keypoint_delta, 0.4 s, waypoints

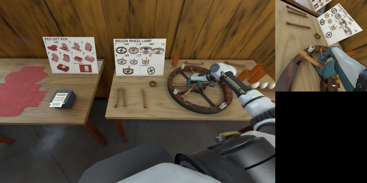R 372 592 502, 0 100 0, -74 0 67, 13, tips 15 33 124, 23 61 125, 6 61 125, -10 43 56, -22 42 51. Base. Camera 1503, 0 78 62, 100 0 0

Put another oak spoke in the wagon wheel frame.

R519546502490500508511500492t501511497i499495498m499495498r500501500l500500500 B500500500
